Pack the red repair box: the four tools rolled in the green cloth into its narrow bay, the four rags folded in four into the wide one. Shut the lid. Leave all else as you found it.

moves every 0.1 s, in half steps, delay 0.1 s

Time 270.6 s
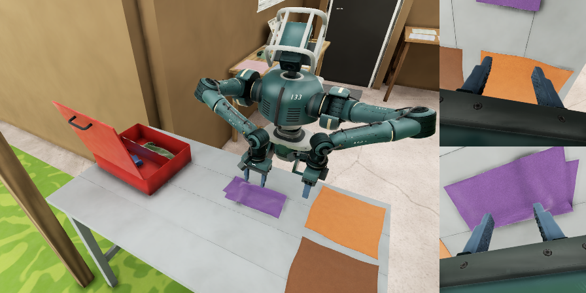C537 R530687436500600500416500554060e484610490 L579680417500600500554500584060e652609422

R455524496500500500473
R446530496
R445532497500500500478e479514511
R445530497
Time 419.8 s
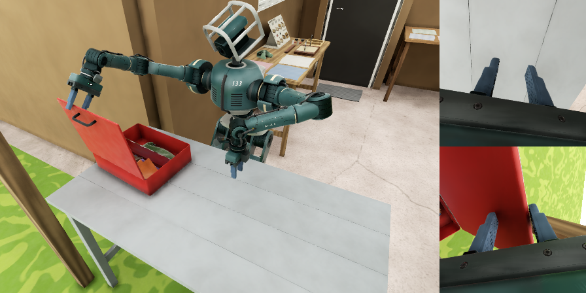C537 R359618467461573443459431440043e396609565 L514681443501600500554499584040e586611456

R520498531501500498496e490496535
R520496531e493494531
R519498528501500498497e493498531
R519500528
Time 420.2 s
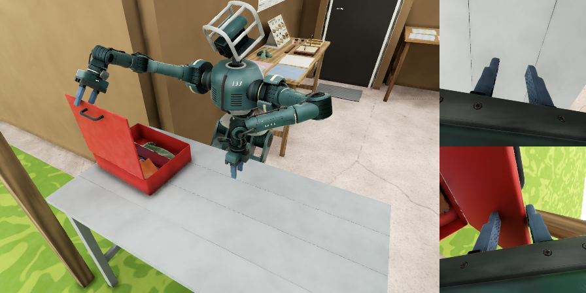C537 R363617473462573443459432440037e394608572 L514681443501600500554499584040e586611456

R519502528500500500497
R518502530
R519502528
R519502528
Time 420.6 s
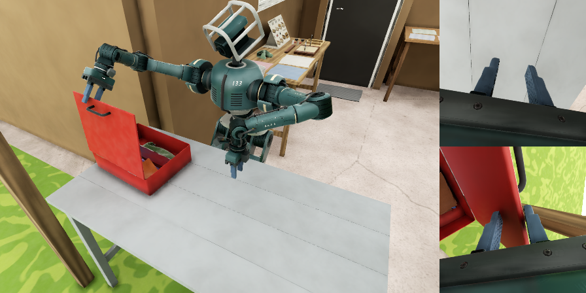C537 R367617480462573443459432440034e393609578 L514681443501600500554499584040e586611456

R519502528500498497495
R519504528
R516506526
R510504517
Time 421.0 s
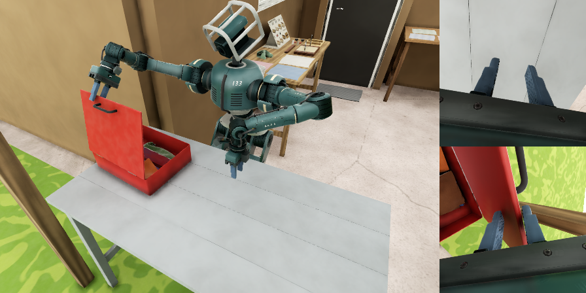C537 R371618486463573443459432440029e392611584 L514681443501600500554499584040e586611456

hold
hold
R501500498
R503500502
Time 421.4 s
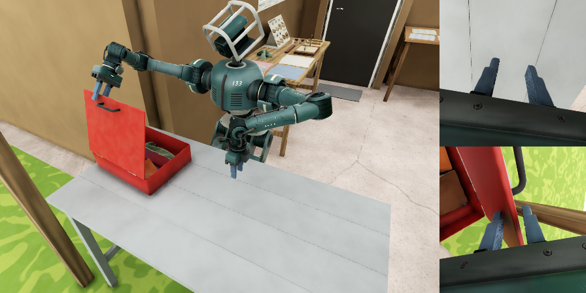C537 R372618486463573443459432440029e392611585 L514681443501600500554499584040e586611456

R513506516498498499500
R522512535496496499497
R526516543494496498500
R526518543495494497497
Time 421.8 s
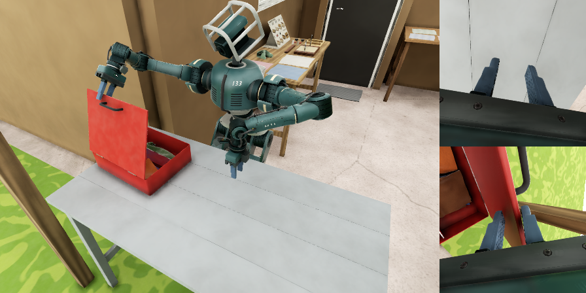C537 R376620492464572440459430441026e391614592 L514681443501600500554499584040e586611456

R527522541493492495500
R527522538493492495500
R527526538495494494500
R525526537495494494497
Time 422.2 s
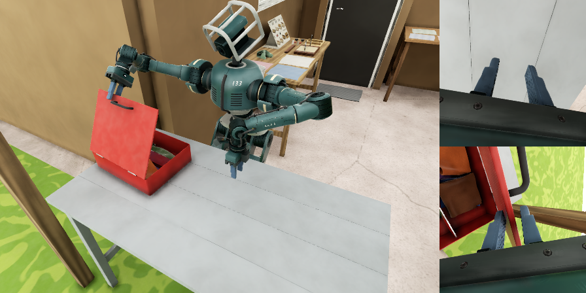C537 R382625501470570435460429442023e391620603 L514681443501600500554499584040e586611456

R524528536495492497500
R524530536495492497500
R522532535496494495500
R523534533496494495500
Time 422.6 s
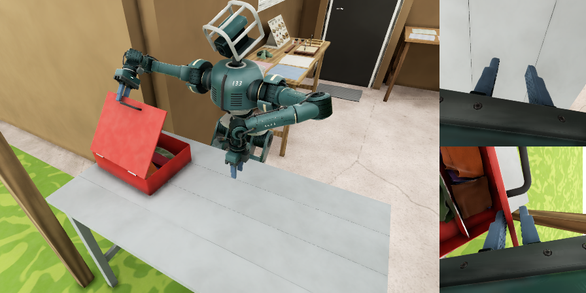C537 R387632509476568431461428443021e393626614 L514681443501600500554499584040e586611456

R523538533496492495500
R522538532496492495500
R518540530497494493500
R518542527497494493500
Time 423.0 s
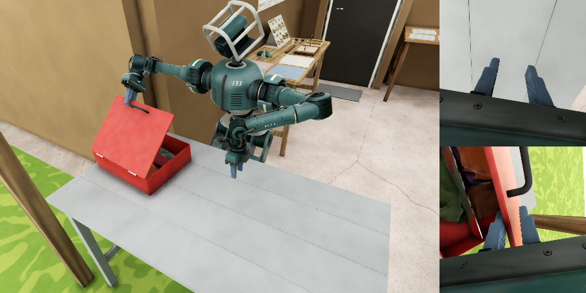C537 R392640516482567428461428443021e397630624 L514681443501600500554499584040e586611456

R518544527497494493500
R518544527499494494504
R517546524499494494500e525518537
R514546522499494494505e526520533
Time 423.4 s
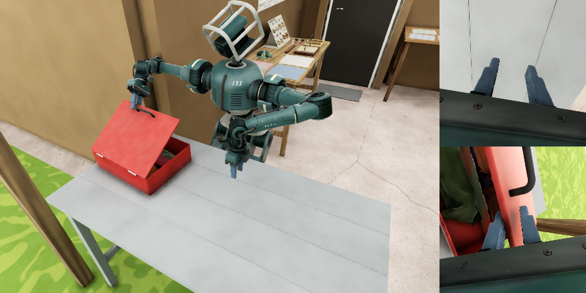C537 R396650519489567427461430441025e402634632 L514682442501600501554499584040e586611456

R511540532496496495500e529522535
R505480511496502502500 B500500500
hold
R502488511
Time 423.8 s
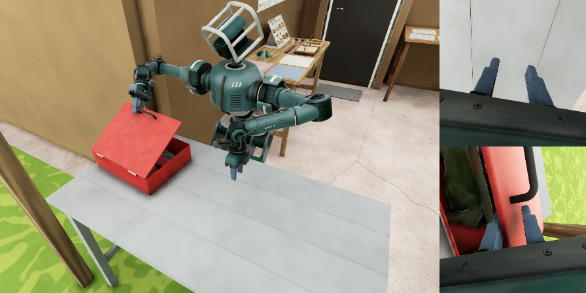C537 R398652519491567427461430440027e402635632 L514682442501600501554499584040e586612456

hold
hold
R503496510499500502500 E497500
E481498
E452493
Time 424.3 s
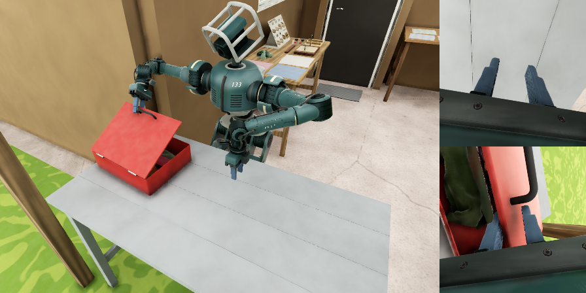C537 R398652519490567427462430440027e402635632 L514682442501600501554499584040e586612456

E417488
E387484
E367481
E362480
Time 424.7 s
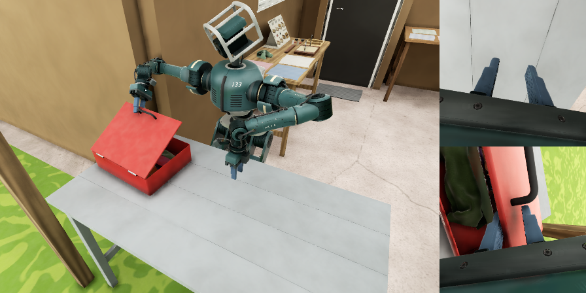C537 R398652519490567427462430440027e402635632 L514682442501600501554499584040e586612456

E371482
E395485
E429490
hold
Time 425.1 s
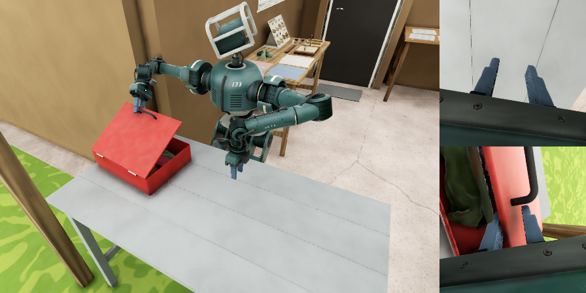C537 R398652519490567427462430440027e402635632 L514682442501600501554499584040e586612456

hold
hold
hold
hold
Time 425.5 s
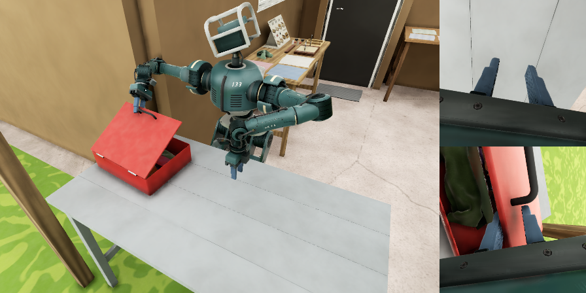C537 R398652519490567427462430440027e402635632 L514682442501600501554499584040e586612456

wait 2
R499492509501506504500
R497488510503512507500
R496486506505512509500
R494486502505512509500
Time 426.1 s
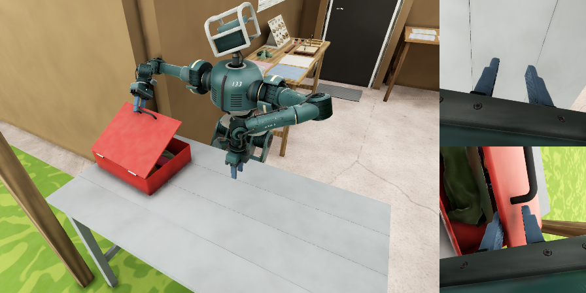C537 R398651520484568429461429441027e401634631 L514681443501600500554499584040e586612456

R496486500505512509500
R496488500505514509500
R496488500506514510500
R496488500506512510500 L500500500
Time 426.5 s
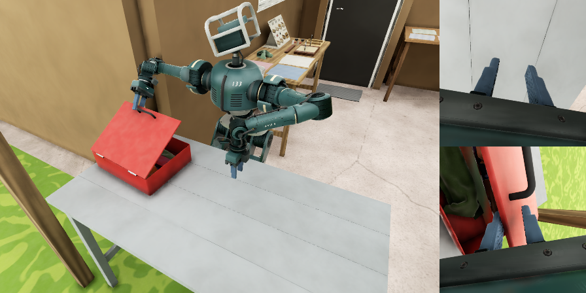C537 R396648520473570434460429442027e398632626 L514681443501600500554499584040e586612456

R497488499505512509500
R497488499505512507500
R498492501502508506500
hold
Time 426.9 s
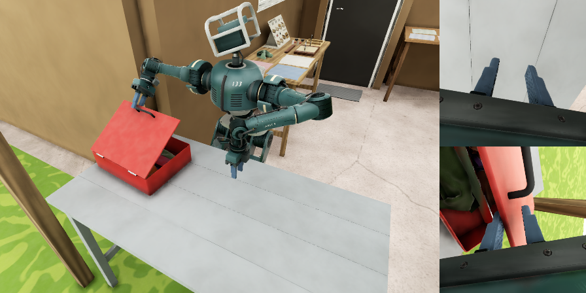C537 R396646520464570439459429442027e396631622 L514682443501600500554499584040e586612456

R500498500500500500500
hold
E502501
E518508
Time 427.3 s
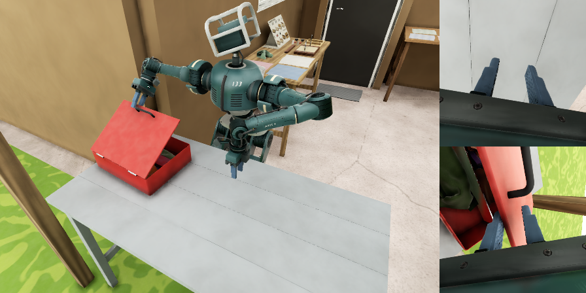C537 R396646520463570439460429442027e396630622 L514682443501600500554499584040e586612456

E547520
E581535
E609547
E624554
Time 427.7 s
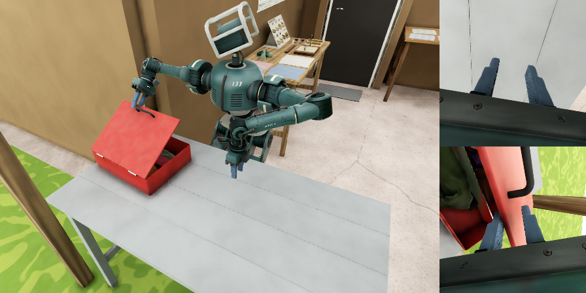C537 R396646520463570439460429442027e396630622 L514682443501600500554499584040e586612456

E623553
E604546
E571531
hold
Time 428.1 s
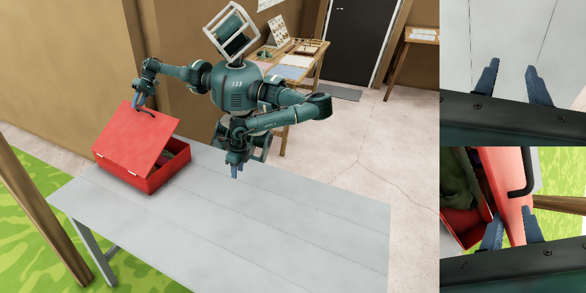C537 R396646520463570439460429442027e396630622 L514682443501600500554499584040e586612456

hold
hold
hold
hold
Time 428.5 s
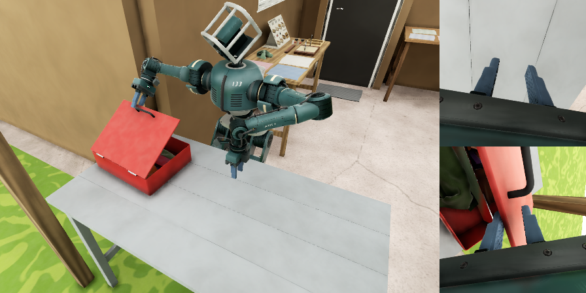C537 R396646520463570439460429442027e396630622 L514682443501600500554499584040e586612456

hold
R500502500
R503514504504500500500
R505528509510502498500
R504534511512502499500
R506534511511502496503
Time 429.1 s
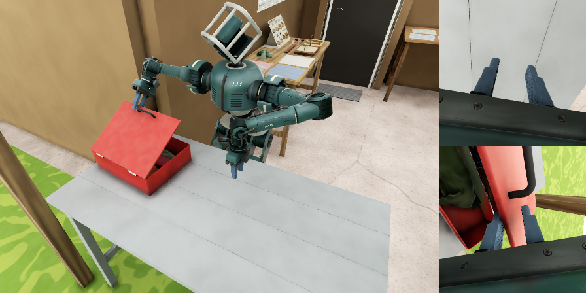C537 R396649522463573443459432440027e396631622 L514681443501600500554499584040e586612456

R507532512509502495500
R509532513509502495500
R507532512509500495500
R507530512510500493505
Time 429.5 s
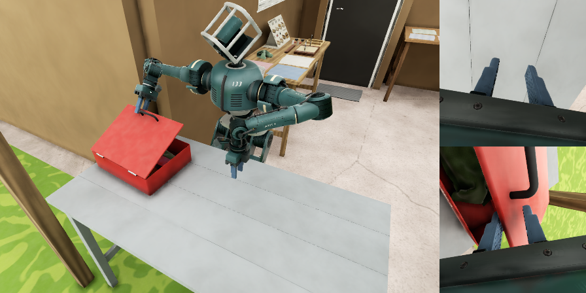C537 R398656524465578448456437436031e396632622 L514682443501600500554499584040e586612456

R507532512510500493500
R508532511510500493503
R508532511509500495500
R507532510507500494503
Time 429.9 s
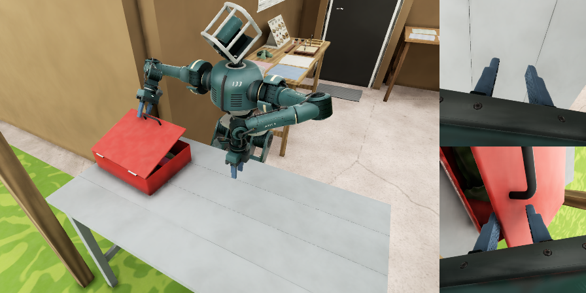C537 R400663527468583454453444432039e396632623 L514681443501600500554499584040e586612456

R505532509507500494500
R506532507507500494503
R506532507506500496500
R504528506506500496500
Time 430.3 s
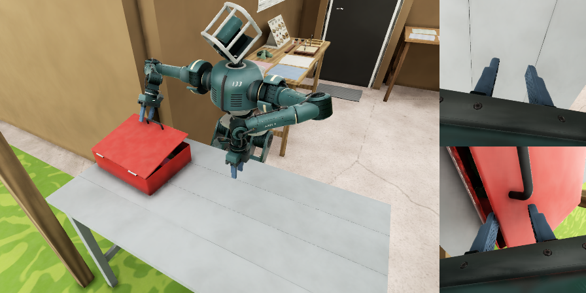C537 R401671529472586458451450429046e396633623 L514682443501600500554499584040e586612456

R503518504
R500506500
hold
hold
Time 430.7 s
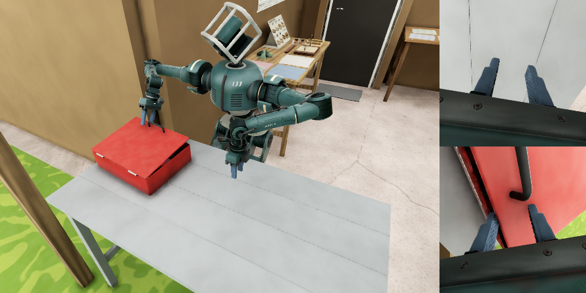C537 R401674529473588460451452427046e396633623 L514681443501600500554499584040e586612456

R500504500501500498500
R501508503
R501512503503500499500
R501510503503500499500
R503510504504500497500
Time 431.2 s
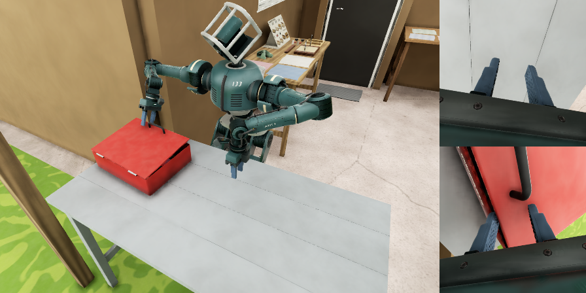C537 R402676530474589462450454427046e396633623 L514681443501600500554499584040e586612456

R504508506506500496500
R506506507506500496500
R507502510507500494500
R507502512507500494500
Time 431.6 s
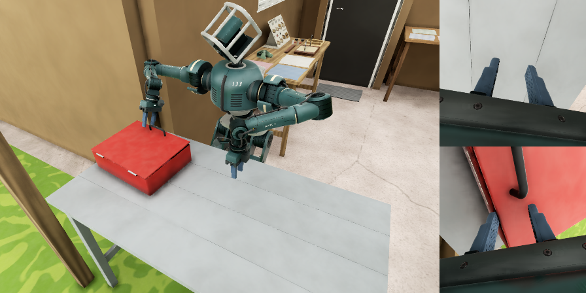C537 R403677531476591465449458425045e396633622 L514682443501600500554499584040e586612456

R507502510507500494500
R504502506506500496500
hold
hold
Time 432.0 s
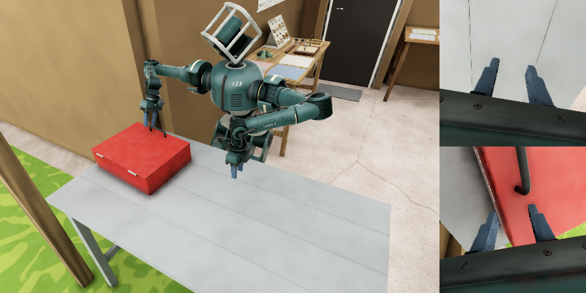C537 R404678533479593469448463423045e396633622 L514682443501600500554499584040e586612456

R503478504506500496505
R505456509511500492509
R507444510513500491500
R510444511515500492511
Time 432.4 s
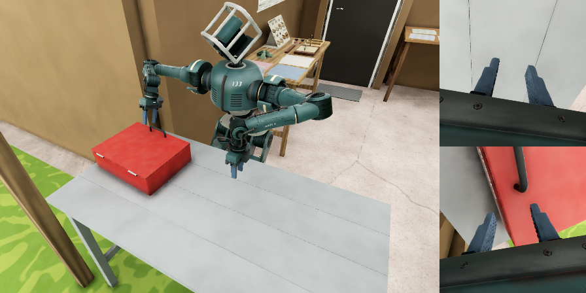C537 R404672534483595474446469421054e394632619 L514682443501600500554499584040e586612456

R520442514516498490500
R530438516518498489514e489472466
R538436518519498487500
R542434519521498488516
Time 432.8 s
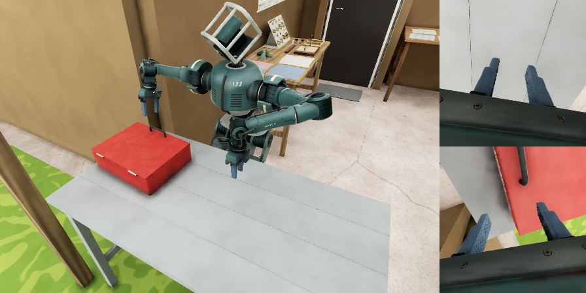C537 R409659537491599486445483418077e392627611 L514682443501600500554499584040e586612456

R544434520521496488500
R542438519518496489500
R525462512511498492500
hold
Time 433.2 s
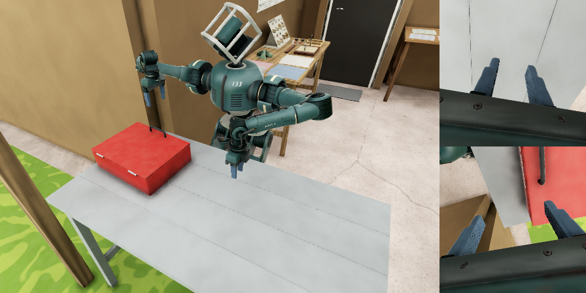C537 R418645541499600499447499415090e391621604 L514682443501600500554499584040e586612456

R499500502
hold
hold
hold
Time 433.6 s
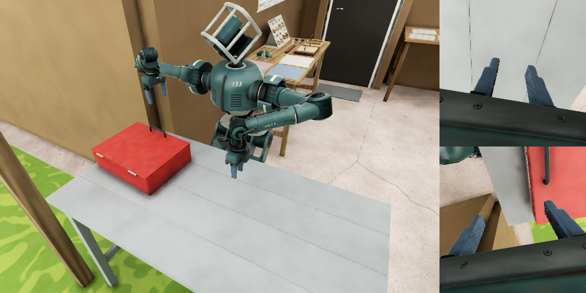C537 R418645542500600500447500415090e391621604 L514681443501600500554499584040e586612456

hold
hold
hold
hold
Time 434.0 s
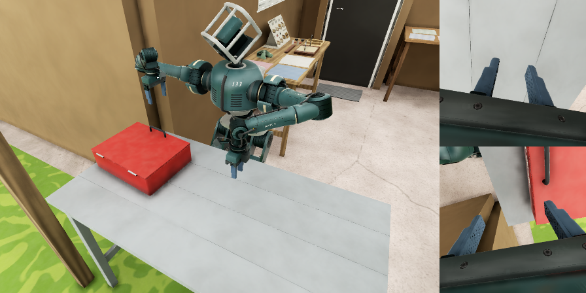C537 R418645541500600500447500415090e391621604 L514682443501600500554499584040e586612456

hold
hold
hold
hold
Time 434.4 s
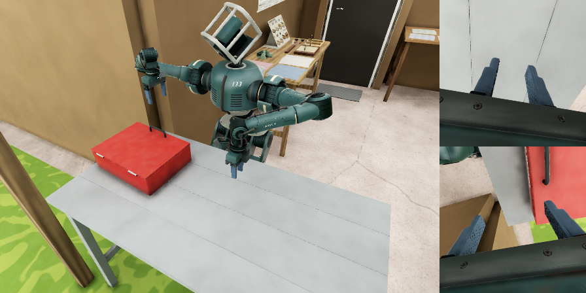C537 R418645541500600500447500415090e391621604 L514682443501600500554499584040e586612456

done
